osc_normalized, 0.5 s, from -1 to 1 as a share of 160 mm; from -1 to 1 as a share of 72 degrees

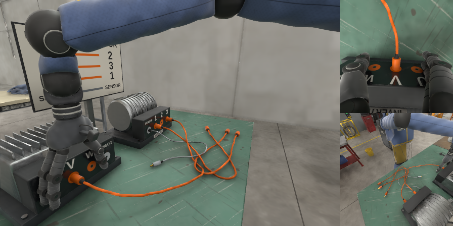R 806 194 81, 0 0 -100, -30 95 0, 140, tips 0 -83 181, 15 78 183, -15 82 182. Base. Camera 360 299 389, 67 -68 -30, -71 -70 1

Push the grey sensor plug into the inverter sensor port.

[-0.010, -0.008, 0.046, 0.000, 0.000, 0.000, -0.84, 0.000, 0.052, -0.015, 0.000, -0.023, -0.022, 0.000, -0.055, -0.013, 0.000, 0.000, 0.000]
